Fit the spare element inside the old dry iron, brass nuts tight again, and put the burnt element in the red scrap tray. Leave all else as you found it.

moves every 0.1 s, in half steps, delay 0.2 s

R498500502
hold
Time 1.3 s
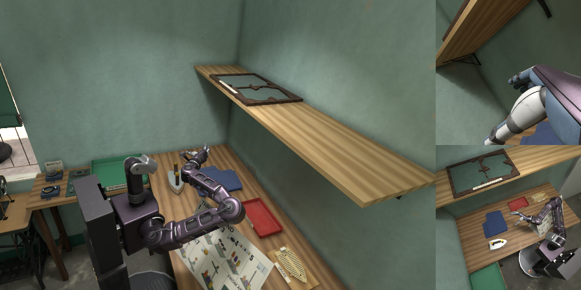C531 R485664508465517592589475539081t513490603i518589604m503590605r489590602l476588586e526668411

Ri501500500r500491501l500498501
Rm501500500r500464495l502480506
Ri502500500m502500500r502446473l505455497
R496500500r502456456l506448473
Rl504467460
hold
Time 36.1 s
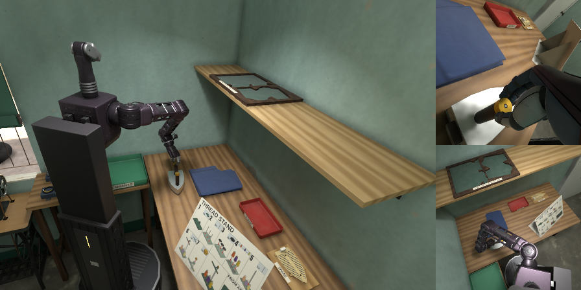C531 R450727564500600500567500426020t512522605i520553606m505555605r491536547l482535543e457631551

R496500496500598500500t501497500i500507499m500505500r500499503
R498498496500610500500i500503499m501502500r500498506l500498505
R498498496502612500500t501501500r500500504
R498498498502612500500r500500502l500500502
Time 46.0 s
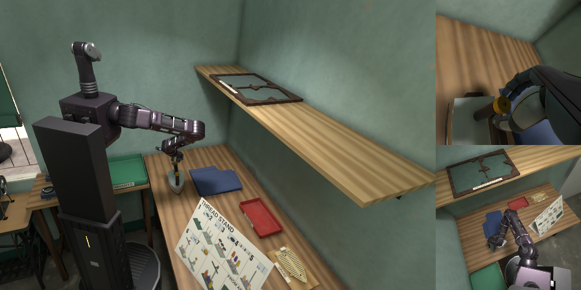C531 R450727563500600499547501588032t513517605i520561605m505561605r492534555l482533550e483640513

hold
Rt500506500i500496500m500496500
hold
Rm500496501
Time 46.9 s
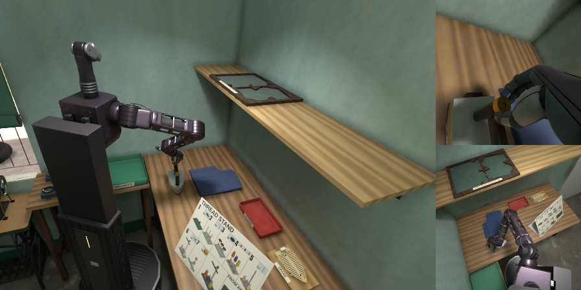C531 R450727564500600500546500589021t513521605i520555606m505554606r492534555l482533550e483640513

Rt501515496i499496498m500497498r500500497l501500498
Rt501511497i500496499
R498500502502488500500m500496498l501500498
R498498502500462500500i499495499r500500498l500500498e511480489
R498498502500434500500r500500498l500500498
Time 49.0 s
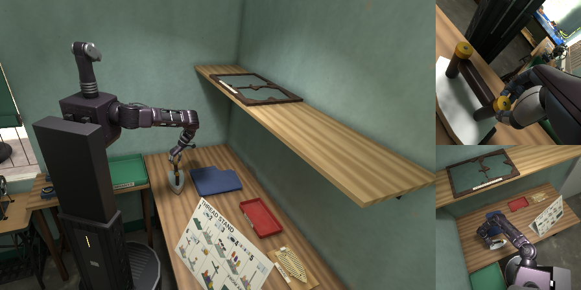C531 R450727564499600501430500429018t512525604i520556605m505554605r491536547l482535543e469636538

R500498496500386498500
R502498496500386498500t503512497i499494498m501495498
R502498498500386500500t504513496
R502498498500394500500t504514496i499493498m500494498
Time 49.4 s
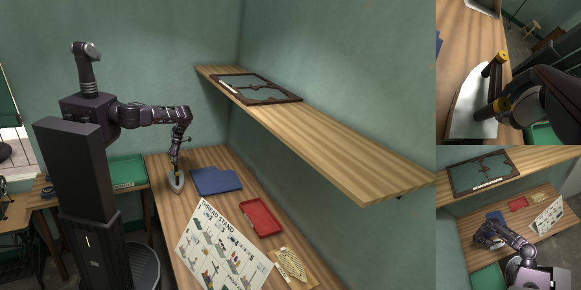C531 R450727564500600500500500400018t512524604i520555605m504554605r491536547l482535543e461634547

R500498498500408500500i499494498
R500498498500436500500m500495498
R500498500500468500500
hold
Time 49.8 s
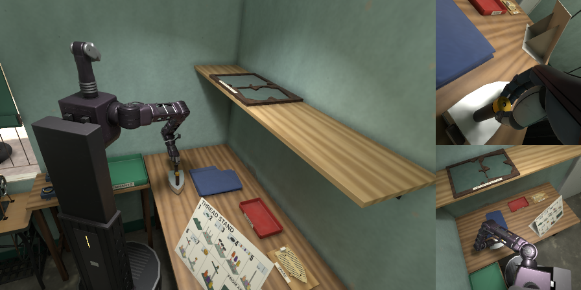C531 R450727564500600500564500423018t512524604i520555605m504553605r491536547l482535543e458630551

hold
R498500500500500500500
hold
hold
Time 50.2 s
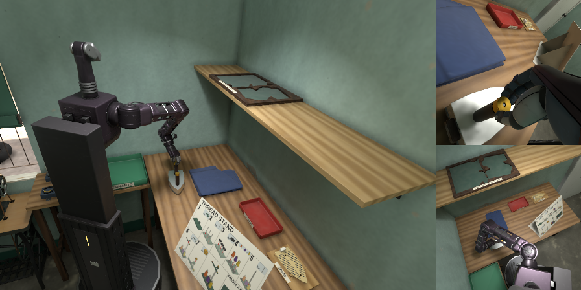C531 R450727564500600500570500429018t512524604i520555605m505553605r491536547l482535543e457630551

hold
R500498500502508500500t502512497m500496499
R500498498502518500500t501505499i500498499m500498499
R500498498502538500500t500499500i500501500m500501500
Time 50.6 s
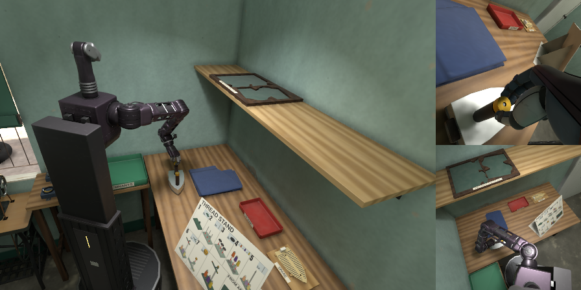C531 R450727564500600499570500429018t512524604i520555605m505554605r491536547l482535543e457630551

R500498498500558500500t501497500i500503500m500503500
R500500498500584500500t501496500i500505500m500505500
R498500498500602502500t501495500m500506500r500498502l500499503
R496500496502612502500r500499503
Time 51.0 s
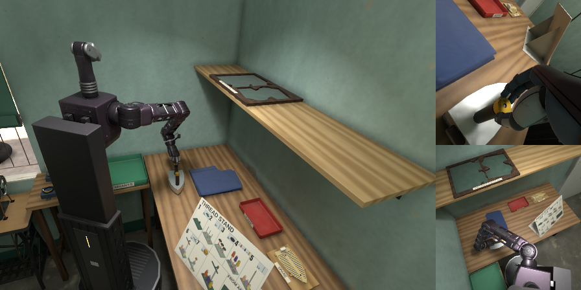C531 R450727564501600500541499409024t512521605i520558605m505557605r491536547l482535543e459633549

R496498496502612500500t500498500i500501501m501502500r500498506l500498505
R496498498500612500500r500500504l500500503
R498498498500612500500r500500502l500500502
R498498498500612500500r500500502l501500501e546500448
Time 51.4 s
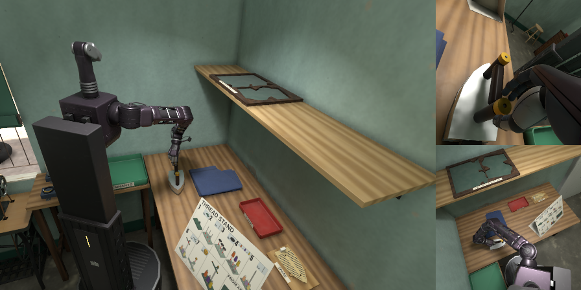C531 R450727564500600500465500406031t512517605i520561606m505561605r492534552l481533547e466637542

R498498498500612500500l501500501
R498498498502612500500
R498498498502612500500r500500502l500500501
R498498496502612502500
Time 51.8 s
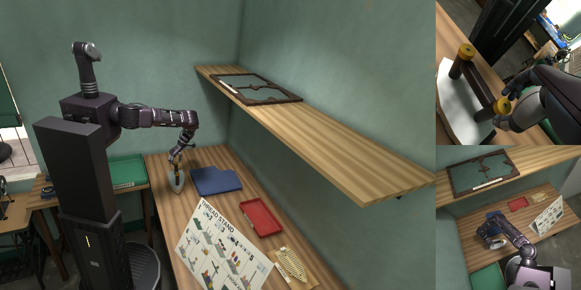C531 R450727564501600500410500457031t512517605i520561606m506561605r492534554l482534548e475636531

R496498498502612502500
R496498498502612500500l500500501
R496498498500612500500
R496498498500612500500
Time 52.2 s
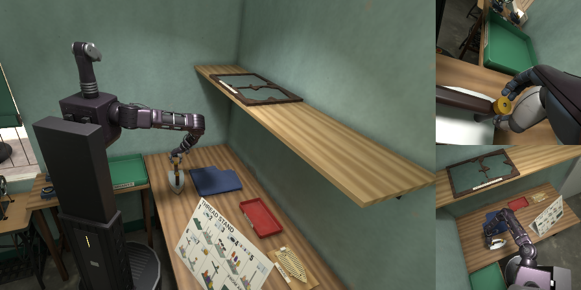C531 R450727564500600500405500532031t512517605i520561606m506561605r492534555l482533549e483634517

R494498501502612502500l501499500
R494496503502612502500e502488500
R496498502502614500500e504518479
R502502496498612498500e502548464
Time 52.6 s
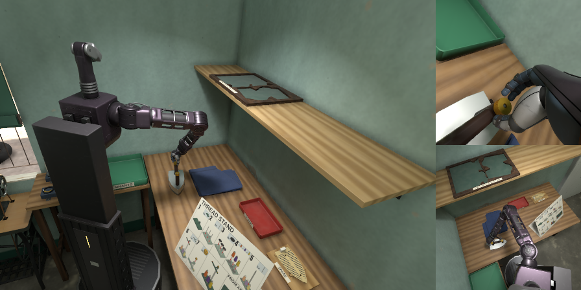C531 R449726565498600501455499589031t512517605i520561606m506561605r492534556l482533550e485628515

R501500494498610498500
R502500496500598498500
R498500500500580498500
R498500502500548498500
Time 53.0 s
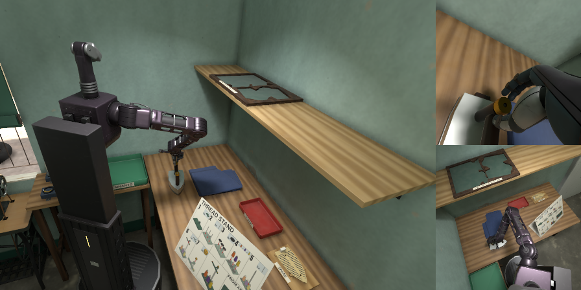C531 R450727563499600500526501596031t512517605i520561606m506561605r492534556l482533550e484637511

R500498502500520498500
hold
hold
hold
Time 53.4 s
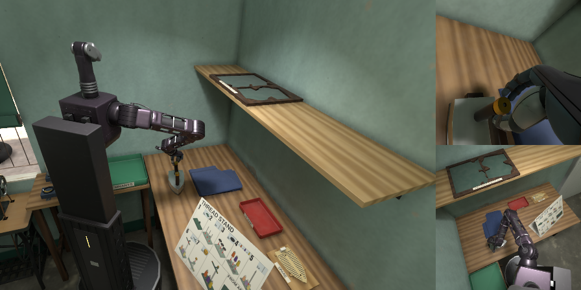C531 R450727564500600499547501588031t512517605i520561606m506561605r492534556l482533550e483640513

Rt500506500i500494500m500495500
hold
Ri500493500m500495500
Rt500505500m500495500
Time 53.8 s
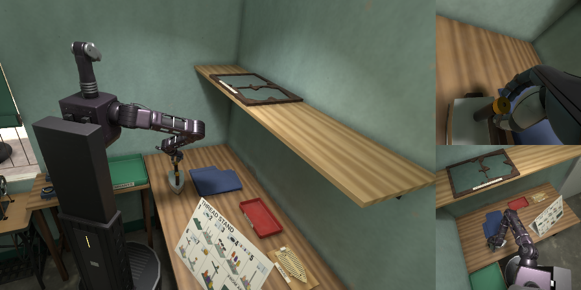C531 R450727564500600500547500588024t512521605i520557606m506557605r492534556l482533550e483640513

Rt500505500i500499499m500495500
Rt500503499i500496499m500499499
Rt501508497i499493498m500497498r500500499l500500499
Rt501509497i499492498m499496498r500500497l500500498
R496500500500486500500
R498500500500462500500l501500498
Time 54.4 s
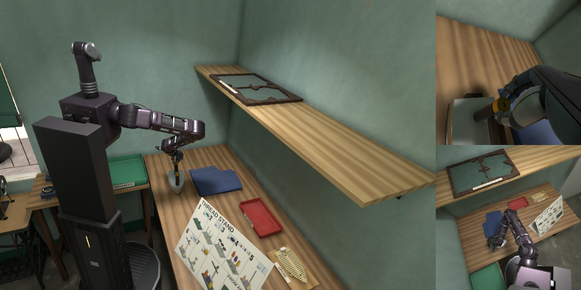C531 R450727564500600500547500588019t513524604i520555606m505555605r492534554l482533549e483640513

R498498500502432500500t501509498r500500498l501501498
R500500498500408500500r500500498
R500500498500392500500
R498500500500388500500t501511497i499493498m500496498r500500498l500500498
